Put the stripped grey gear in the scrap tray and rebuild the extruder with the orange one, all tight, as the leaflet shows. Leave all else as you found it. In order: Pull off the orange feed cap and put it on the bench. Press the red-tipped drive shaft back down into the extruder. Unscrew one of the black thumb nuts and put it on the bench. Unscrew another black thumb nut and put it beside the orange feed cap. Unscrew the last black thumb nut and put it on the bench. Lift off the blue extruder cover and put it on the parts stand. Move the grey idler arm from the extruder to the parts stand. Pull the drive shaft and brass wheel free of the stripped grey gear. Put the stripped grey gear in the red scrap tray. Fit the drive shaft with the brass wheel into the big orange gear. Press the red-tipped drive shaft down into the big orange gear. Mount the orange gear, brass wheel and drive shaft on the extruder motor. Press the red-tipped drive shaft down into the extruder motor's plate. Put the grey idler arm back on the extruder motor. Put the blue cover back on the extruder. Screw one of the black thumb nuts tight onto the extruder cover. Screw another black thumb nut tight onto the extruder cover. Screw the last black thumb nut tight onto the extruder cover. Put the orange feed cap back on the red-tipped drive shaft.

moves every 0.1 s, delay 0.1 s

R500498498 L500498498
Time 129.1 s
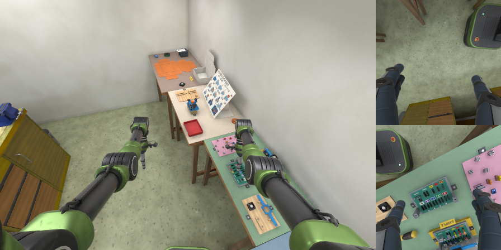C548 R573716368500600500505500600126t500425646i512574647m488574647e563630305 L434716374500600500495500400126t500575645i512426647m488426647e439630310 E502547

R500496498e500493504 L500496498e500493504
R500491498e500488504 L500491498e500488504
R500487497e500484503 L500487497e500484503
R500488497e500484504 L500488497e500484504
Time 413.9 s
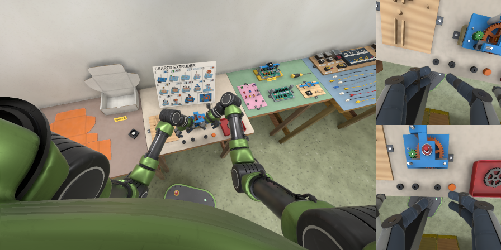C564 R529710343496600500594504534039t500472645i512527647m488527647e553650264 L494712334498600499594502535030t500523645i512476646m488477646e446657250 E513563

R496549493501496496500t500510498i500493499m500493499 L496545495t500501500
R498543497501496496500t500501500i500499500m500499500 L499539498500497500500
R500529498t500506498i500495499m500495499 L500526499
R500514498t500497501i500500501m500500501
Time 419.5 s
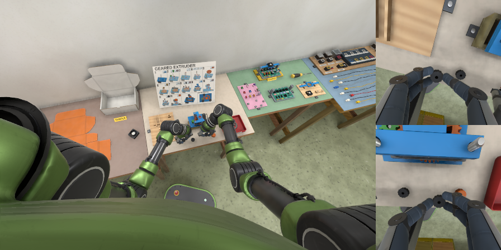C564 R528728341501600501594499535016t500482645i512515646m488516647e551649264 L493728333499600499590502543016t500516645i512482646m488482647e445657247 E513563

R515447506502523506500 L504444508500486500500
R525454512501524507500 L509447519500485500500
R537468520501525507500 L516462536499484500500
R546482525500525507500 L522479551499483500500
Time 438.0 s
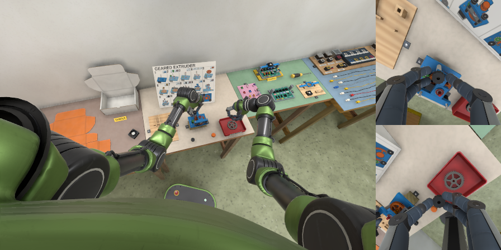C564 R566710362482598510587521456016t500482645i512515646m488515646e566647267 L510713373498600498572503569027t500523645i512479646m488479646e461650284 E513563

L501499500501491500500t500500501i500501500m500500501
Lt500491497i500507498m500507498
Lt500482492i500514494m500515494
Lt500477488i500519492m500520492
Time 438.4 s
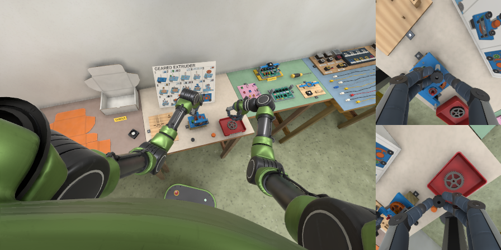C564 R566710362482598510587521456016t500482645i512515646m488515646e566647267 L510713374499600499557502582017t500517644i512483646m488482646e462651282 E513563

Lt500483492i500514494m500515494
Lt500485494i500514495
Lt500483493i500515494m500517494
L499498498i500516494
Li500515494m500516494
Lt500483493i500514495
L500498499
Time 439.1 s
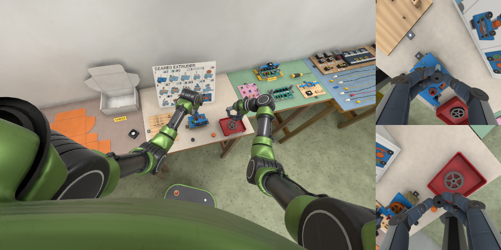C564 R566710362482598510587521456016t500482645i512515646m488515646e566647267 L510713373499600499557502582014t500516644i512485645m488484646e461651282 E513563

Lt500484494i500513496m500514495
hold
Lt500486494i500512495m500513495
L499498499500501500500t500488495i500511496m500512496
L500499499500515500500t500489496i500510496m500511496
L500499498500536500500t500490496i500509496m500510496
L500499498500555500500i500508497m500510497
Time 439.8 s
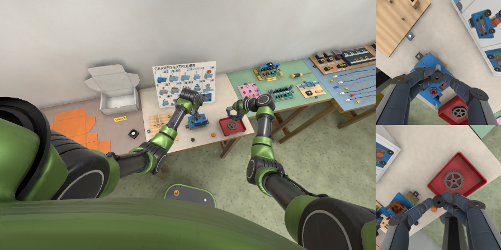C564 R566710362482598510587521456016t500482645i512515646m488515646e566647267 L510713373498600499563502578015t500516644i512485646m488483646e461651282 E513563

L499499498500565499500t500491497m500509497
L500499499500569499500t500490496
L500499499500570499500
L500498499500571499500
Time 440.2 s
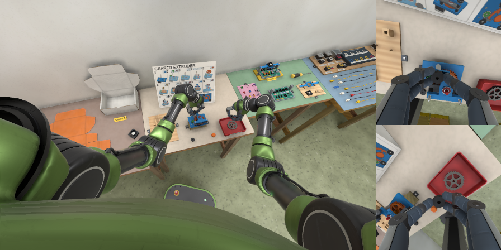C564 R566710362482598510587521456016t500482645i512515646m488515646e566647267 L510713373497600500598503517015t500517644i512485646m488484646e461648288 E513563

L500498498500571499500
L499498498499571499500
L499498498499570499500
L499498499499570500500
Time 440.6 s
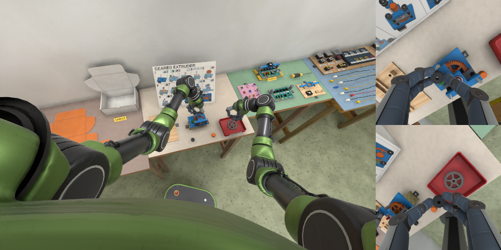C564 R566710362482598510587521456016t500482645i512515646m488515646e566647267 L510713373498600502580502441015t500517644i512485646m488484646e465641301 E513563

L499498499500570500500t500489496i500509497m500510497
L499498498500571501500
L498498498500571501500
L498498498500571501500
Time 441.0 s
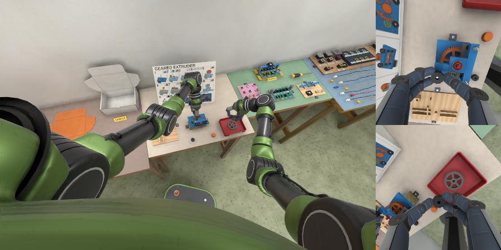C564 R566710362482598510587521456016t500482645i512515646m488515646e566647267 L510714373500600502504502400015t500517644i512485646m488484646e475627315 E513563

L498498499500571501500
L499498499500571501500
L499498500501571501500t500490496i500507497m500509496
L499498500501571501500m500508497
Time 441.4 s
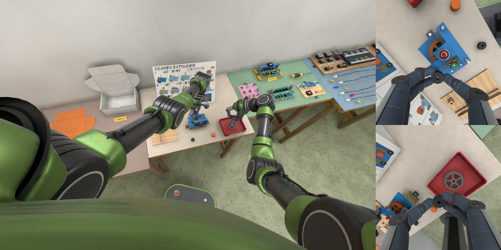C564 R566710362482598510587521456016t500482645i512515646m488515646e566647267 L509714372502600501439502421015t500517644i512485646m488484646e480623316 E513563

L499498500501571500500t500490497
L499498500501572501500t500489496
L499498501502572501500t500487495i500508497m500509496
L499498501502572501500
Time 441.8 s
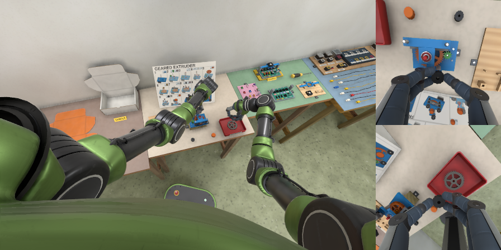C564 R566710362482598510587521456016t500482645i512515646m488515646e566647266 L509713373503600499401503489015t500517644i512486646m488484646e481632306 E513563

L500498501502571500500m500509497
L500498501502571500500
L500498501502571500500t500486495i500509497m500510497
L501498500502572499500m500510496
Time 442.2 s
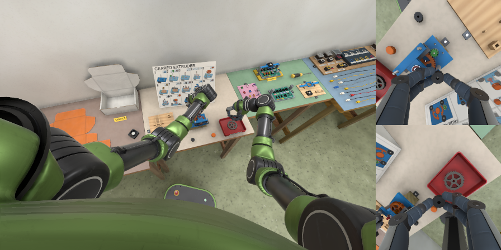C564 R566710362482598510587521456016t500482645i512515646m488515646e566647267 L509714373502600497423503564015t500517644i512485646m488484646e475642294 E513563

L501498500502572499500
L501498500503571499500t500488495
L501498500503569499500
L501498501503557498500t500494498i500504498m500505498
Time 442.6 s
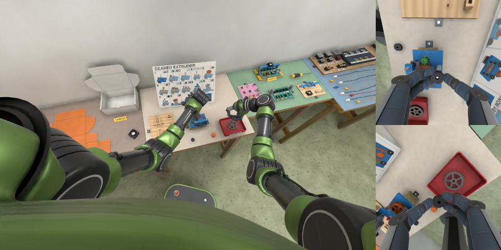C564 R566710362482598510587521456016t500482645i512515646m488515646e566647267 L510713373499600496503504600015t500517644i512485646m488484646e465650283 E513563

L501498501503537498500t500500501i500500501m500500501
Rt500508497i500496499m500495499 L500498501502519499500t500502500i500499500m500499500
Lt500503500i500498500m500498500
Lt500503499i500497499m500497499
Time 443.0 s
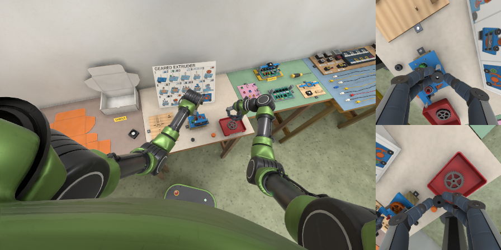C564 R566710362482598510587521456016t500483645i512516647m488516647e566647267 L510713373499600498535502594019t500519645i512483646m488482647e463651282 E513563

hold
Ri500495499m500493498 Lt500501500
Li500498500m500498500
Lt500501501i500498501
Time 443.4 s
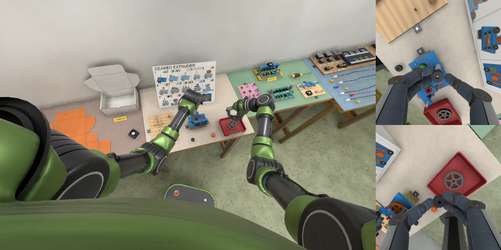C564 R566710362482598510587521456016t500483645i512516647m488516647e566647267 L510713373499600498536502593023t500521644i512481646m488480646e462651282 E513563

Li500498501
L499500499t500502501
L499501499i500499500
Li500499500m500499501
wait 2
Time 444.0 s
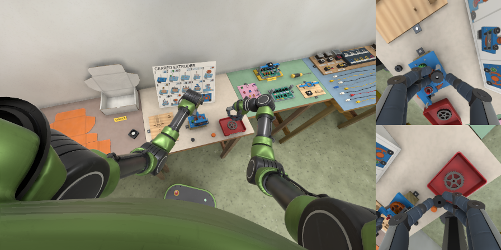C564 R566710362482598510587521456016t500483645i512516647m488516647e566647267 L510713373499600498536502593027t500523645i512479647m488478646e462651282 E513563

L499499499500479500500
L499498499500457500500
L499498499500439500500
L499497500501432500500
